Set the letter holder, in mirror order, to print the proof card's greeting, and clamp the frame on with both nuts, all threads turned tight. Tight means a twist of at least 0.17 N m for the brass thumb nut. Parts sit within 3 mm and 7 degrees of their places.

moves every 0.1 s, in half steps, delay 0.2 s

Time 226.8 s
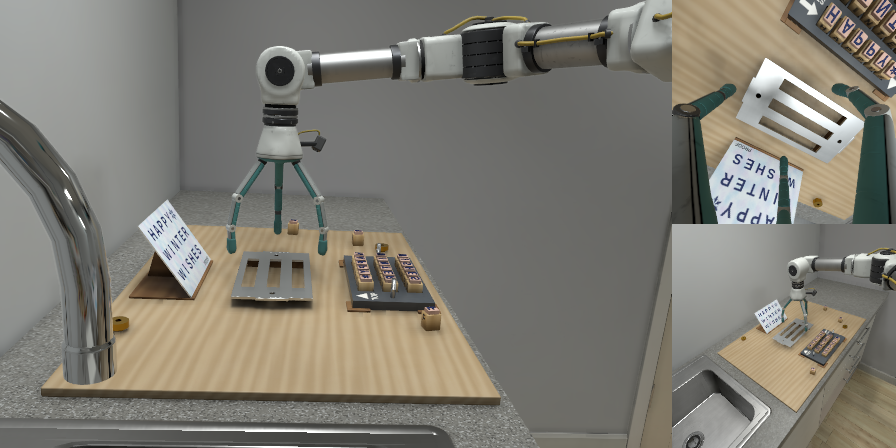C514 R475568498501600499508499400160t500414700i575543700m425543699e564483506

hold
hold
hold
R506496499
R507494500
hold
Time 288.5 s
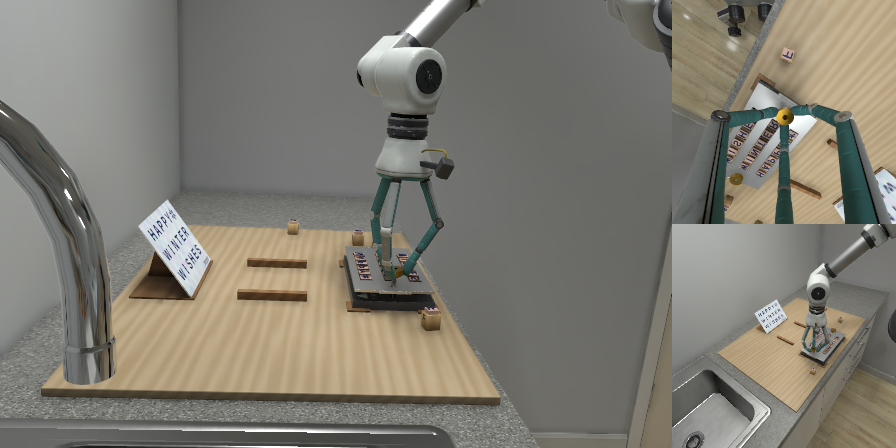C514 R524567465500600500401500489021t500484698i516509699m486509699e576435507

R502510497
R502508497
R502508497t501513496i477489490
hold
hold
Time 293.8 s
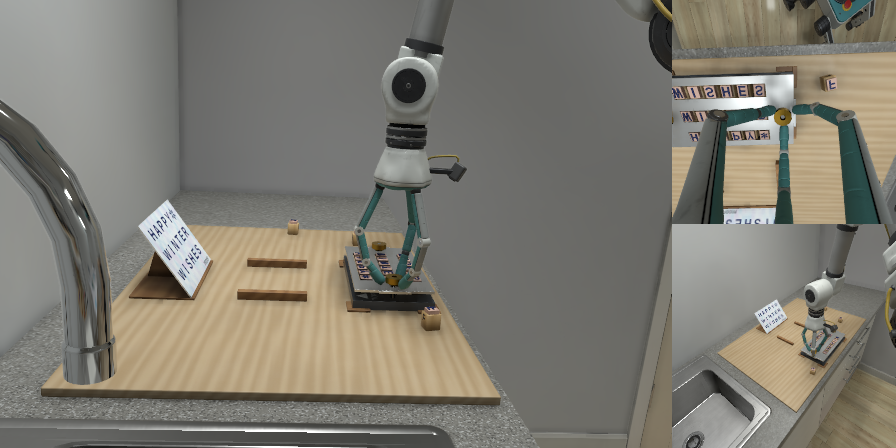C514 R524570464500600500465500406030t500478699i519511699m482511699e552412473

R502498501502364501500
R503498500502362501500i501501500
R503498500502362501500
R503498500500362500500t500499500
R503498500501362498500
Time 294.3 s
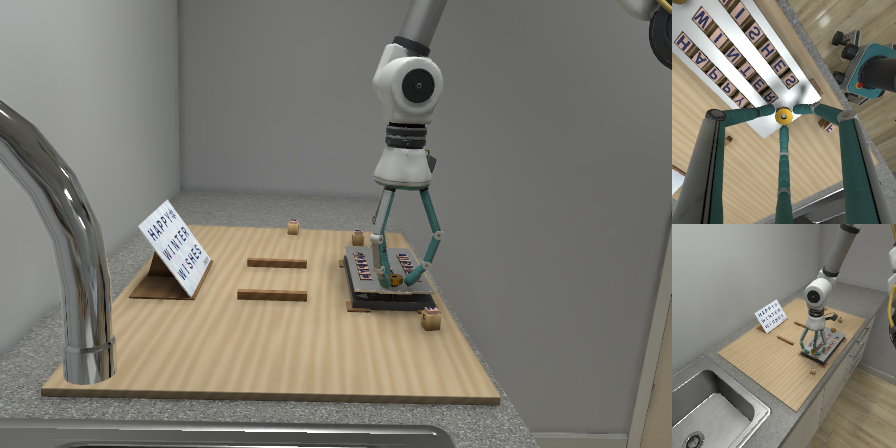C514 R524570464499600500558500419033t500477699i520511699m480512699e558416483

R503498500503362500500
R501498498502362501500
R502498497500362500500
R502498497500362500500
R504498498500362500500
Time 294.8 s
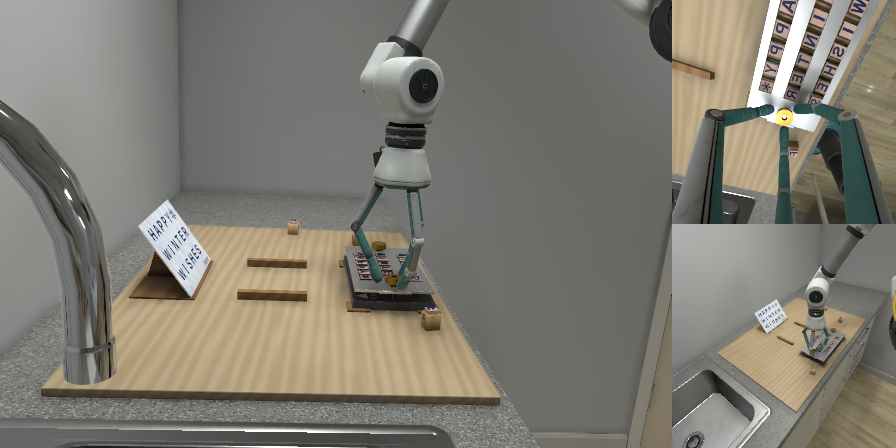C514 R524570464500600500600500494034t500476699i520512699m480512699e563421492

R504498498500362500500
R501496498500362500500
R501498498500362500500
R501498498500362500500
R501498498500362500500
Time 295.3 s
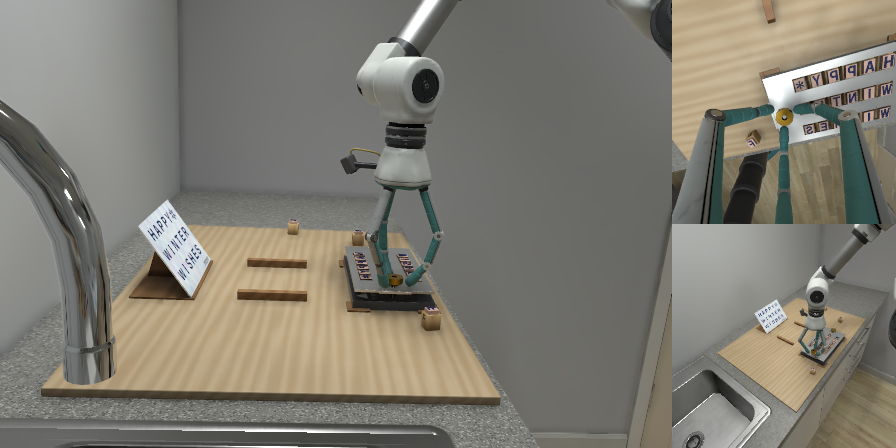C514 R524570464500600500551500586034t500476699i520512699m480512699e570429501

R501498498500362500500
R504498498500362500500
R502498497500364500500t500502500i498499500m502498500
R504498498500378500500t500504500i496498500m504497500
R501498498500400500500t500504500
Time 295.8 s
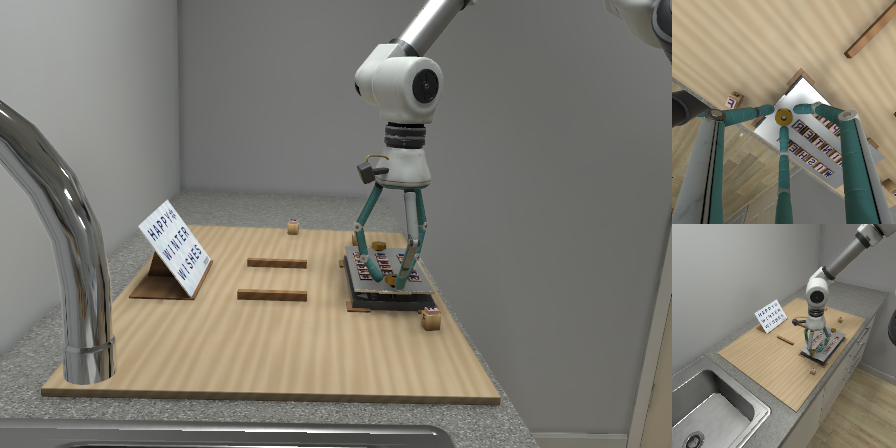C514 R524570464500600500457500590034t500476699i520512699m480512699e572434505

R503498500500436500500t500504500i496498500m504498500
R501500498t500504500i496498500m501500500
Rt500504500i496498500
R501500498500502500500t500503499i496497498m506498498
R501500498500526500500t500508497i490493496m514493495
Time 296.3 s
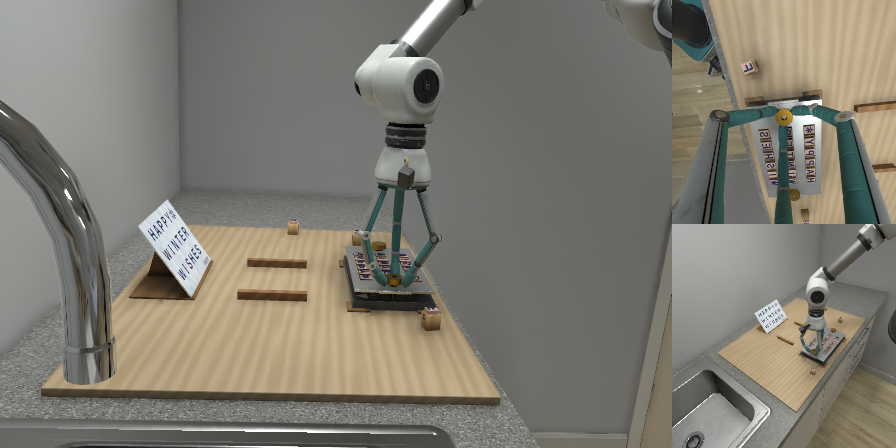C514 R524570464500600500416500554024t500482700i516510700m483509700e573436506

R501500498500556500500t500510496i487491494m517492494
R501498498500590500500t500509497i487493495m514493495e494498495
R501498496502616501500t500509497i486493495m514493495
R501498496502632501500
R501498498500638500500
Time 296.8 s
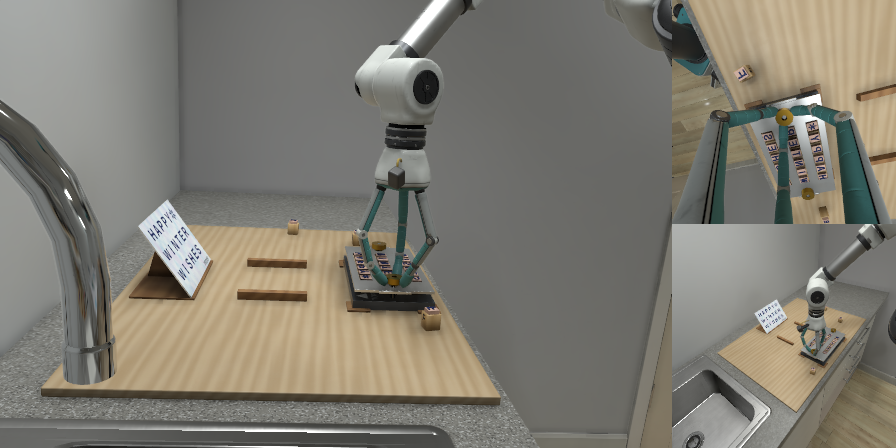C514 R524571465500600500438500579022t500483699i515508699m485508699e572434505

R501498498499642502500t500511496i484492494m516492494
R501498498500642500500t500512496i482490493m518491493
R501498498500642500500t500513496i481490493m519490493e483486485
R501498498500642500500
R501498498500642500500
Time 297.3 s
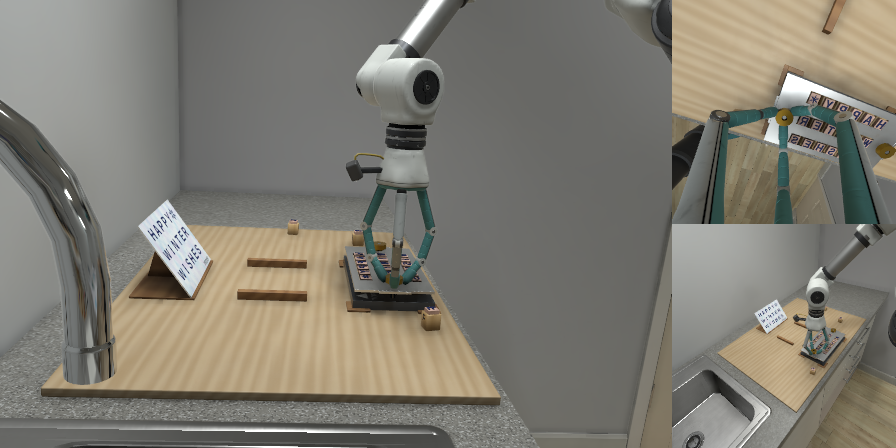C514 R524571464500600500522500598021t500484698i515509699m485508699e570431502

R501498498502642501500
R501498498500640500500
R501498498500640500500
R503498500500642500500
R504498498500642500500
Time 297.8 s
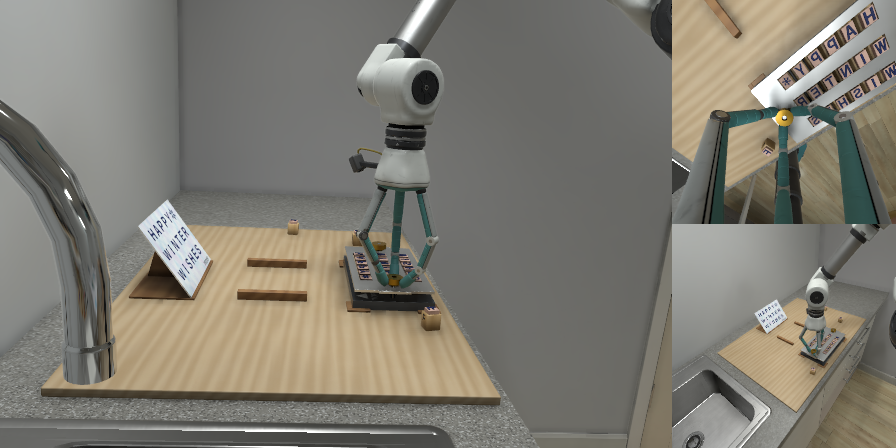C514 R524571464500600500594500533021t500484698i515509699m485507699e566425497

R504498498500642500500
R502498497500642500500
R504498498500642500500
R504498498500640500500m519492493
R504498498500640500500
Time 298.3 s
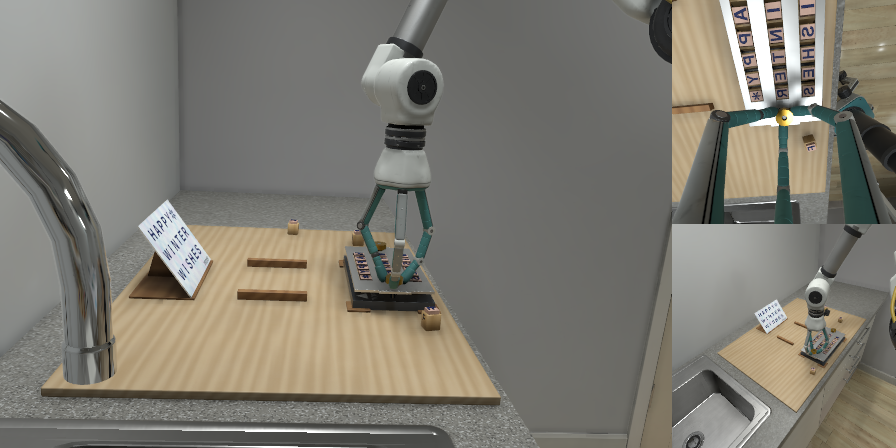C514 R524571464500600500578500437021t500484698i515509699m485507699e560418487

R502498497500640500500
R502498497500642500500
R502498497500642500500
R502498497500640500500
R502498497500640500500
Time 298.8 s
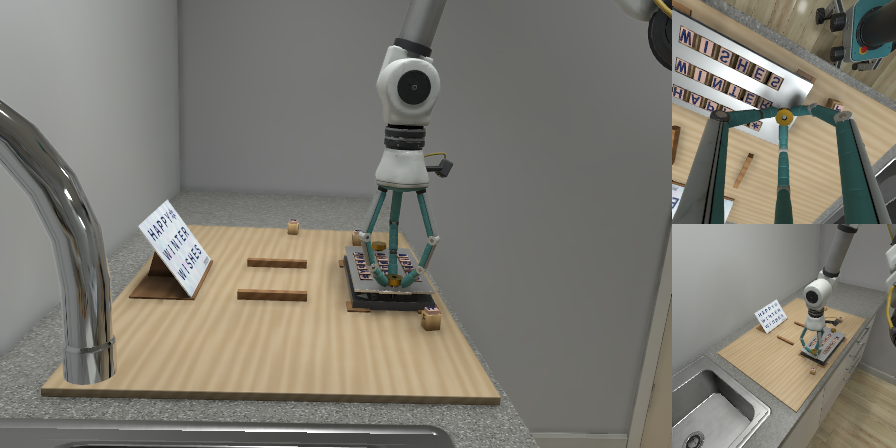C514 R524571465500600500488500401021t500483698i515508699m485507699e553413475

R502498497499640502500
R502498497500638503500
R504498495500622503500
R502498497500602500500
R502498497500566500500
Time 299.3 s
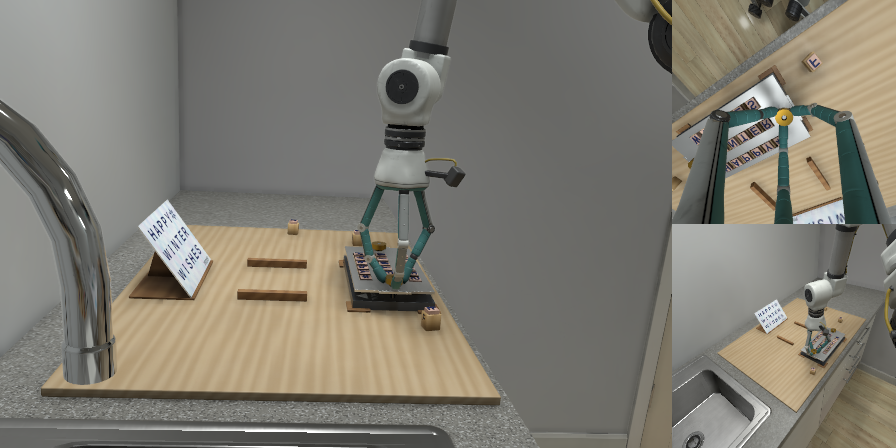C514 R524571465500600500406500466021t500483698i515508699m485507699e549410467

hold
Ri480491493m518491494
hold
hold
hold
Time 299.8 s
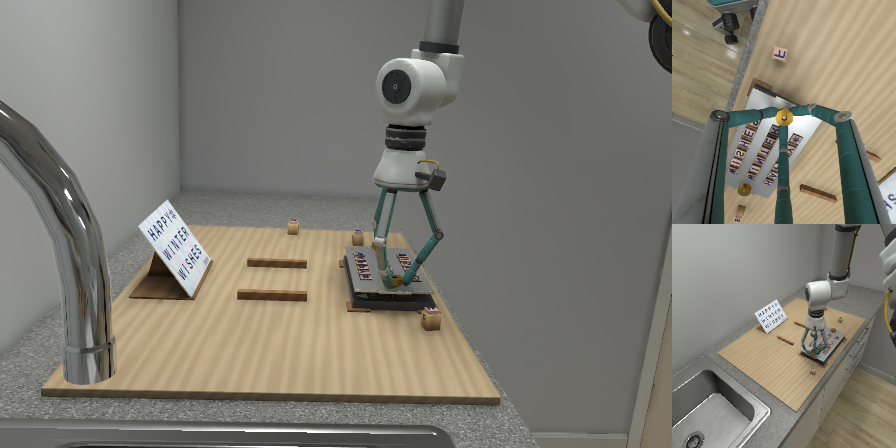C514 R524571465500600501400500502021t500484698i515509699m485507699e548410465

Rt500506498i490495497m510496497
Rt500501500i501500500m501500500
Rt500499500m500501500
Rt500499500i501501500m499501500
Rt500498500i502501500m499501500
Rt500498500m498501500
R501498498t500497500i502501500m498502500
Rt500499500
Rt500499500i502501500m499502500
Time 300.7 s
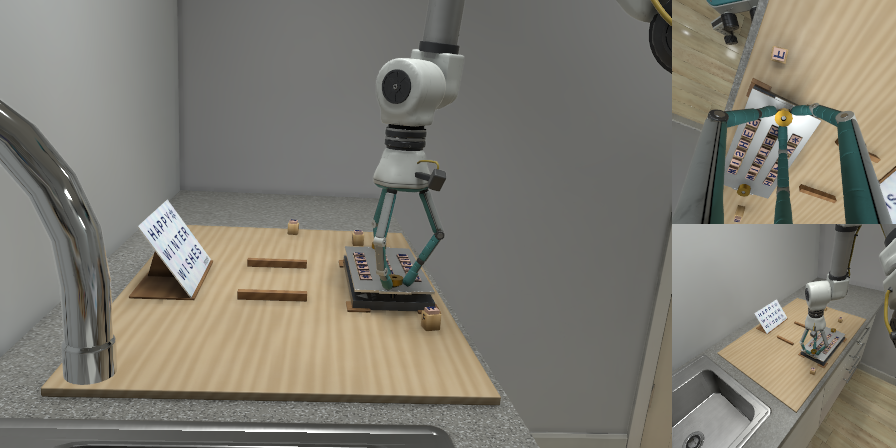C514 R524571464500600500400500502028t500480699i517511699m481509700e548410466

Rt500499500
Rt500498501
Rm500501500
R504496498499486502500i501500500
R504496498499460502500
R503496500500426500500e508510526
R503496500500394500500
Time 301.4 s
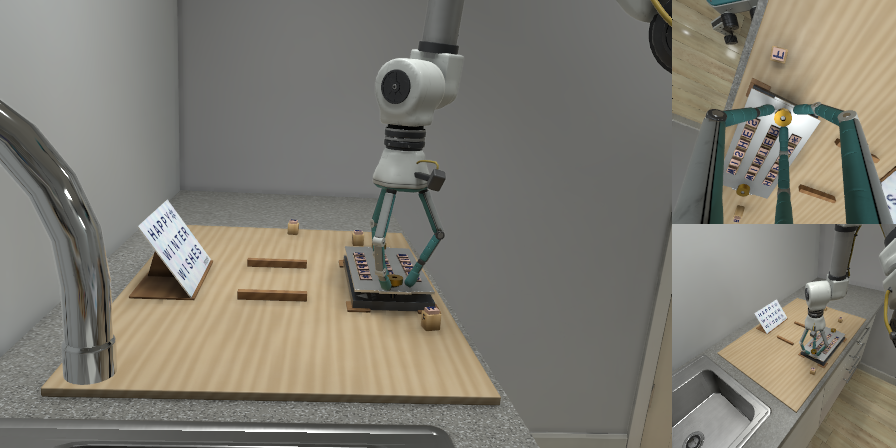C514 R524571464500600500400500498034t500477700i520512699m480512700e549410466

R502498501500374500500
R504498501500364500500
R504498501500360500500
R503498500500360500500
R503498500500360500500
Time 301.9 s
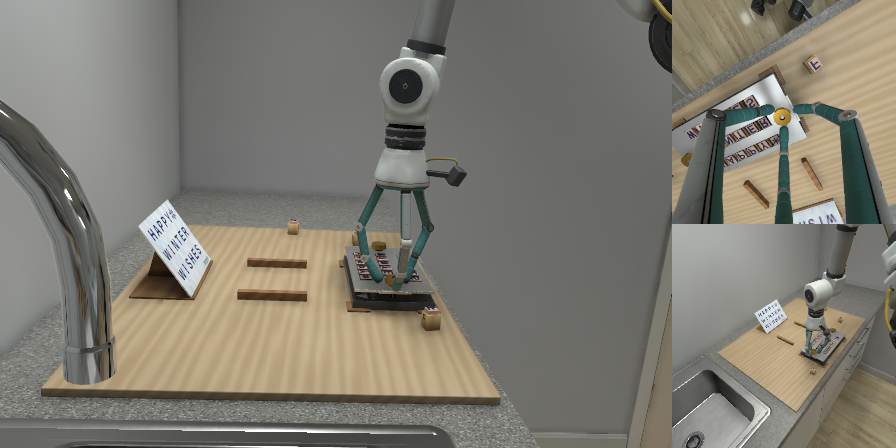C514 R524571464500600499431499427034t500477700i520512699m480512700e552412472

R503498500502360501500
R502496501502360501500
R503496500502360501500
R503498500502360501500
R503498500500360500500
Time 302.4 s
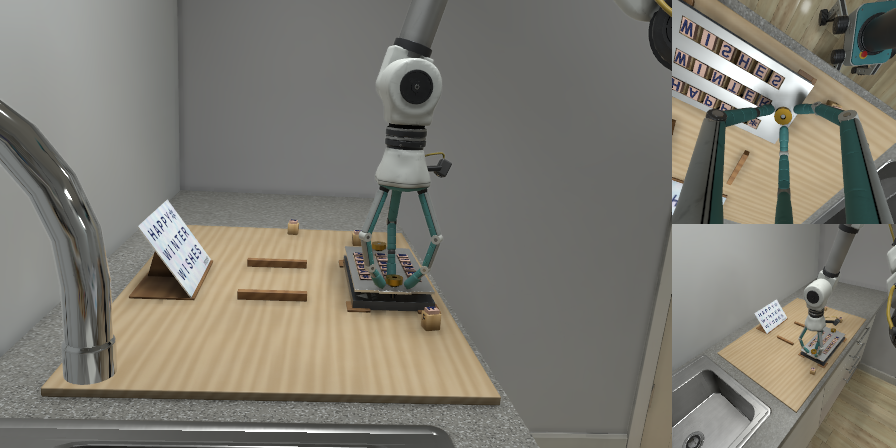C514 R524571464500600499525500403034t500477700i520512699m480512700e556415481

R503498500501360498500
R503498500503358500500
R503498500502358501500
R502498497500358500500
R501498498500360500500
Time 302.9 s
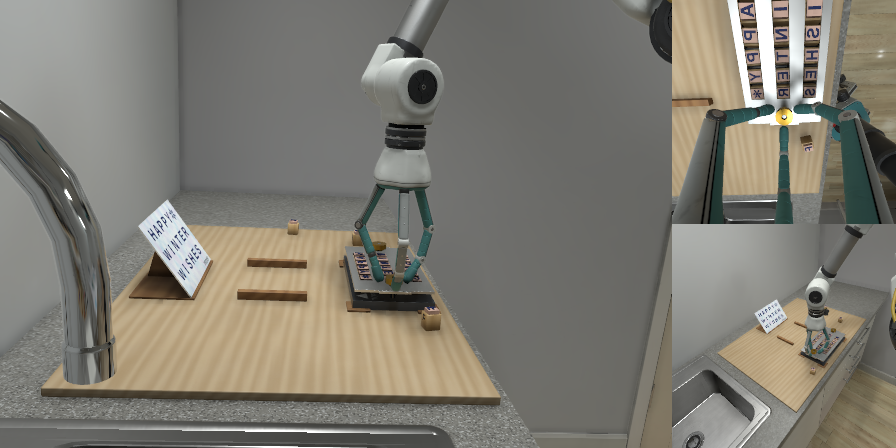C514 R524571464500600500592500460034t500477700i520512699m480512700e562420490

R502498497500360500500
R501498498500360500500
R502498497500358500500
R504498498500358500500
R503498500500358500500
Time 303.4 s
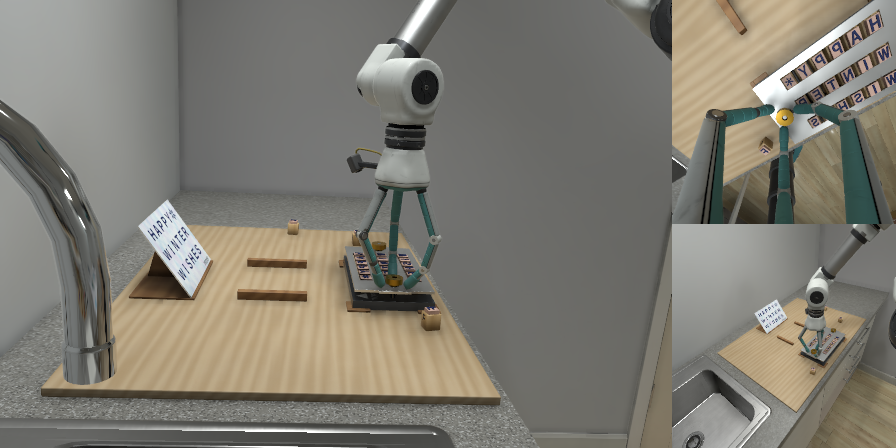C514 R524571464500600500576500565034t500477700i520512699m480512700e568429500

R501498498500358500500
R501498498500358500500
R502498497500368500500t500506500i496498501m505497500
R502498497500386500500
R504498498500416500500t500506500i496497500m505497500
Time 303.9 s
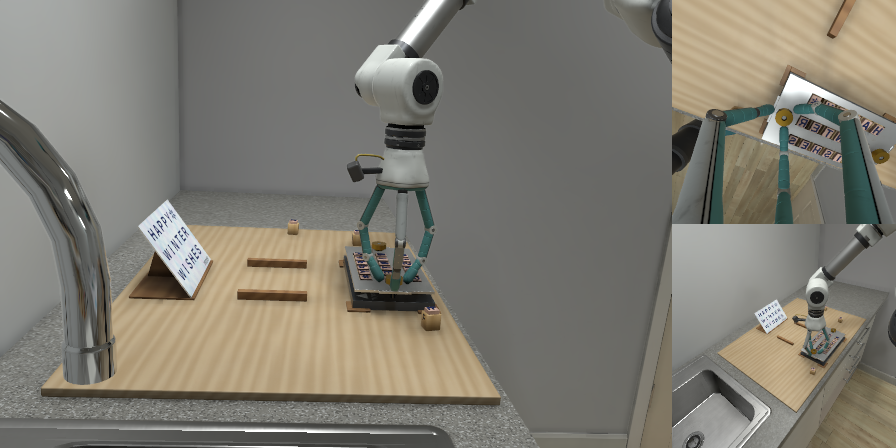C514 R524571464500600500485500599034t500477700i520512699m480512700e572433504

R501500498500452500500t500501499i498499499m501499499
Rt500505498i494496497m507496497
Rt500509497i489494496m513494496
R501498498500514500500t500511497i487493496m515493495
R501498498499540502500i488494496
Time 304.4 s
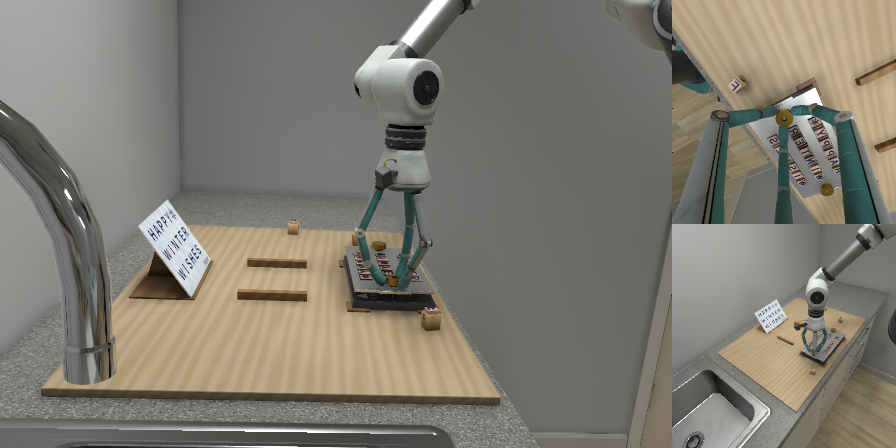C514 R524571464500600500443500582024t500482699i516509699m483509699e572435506

R501498498500574500500e495496496
R501498498500604500500m514492495
R501498498500626500500i487495496
R503498500502636501500e488488489
R503498500502640501500t500511496i485494495m515490494
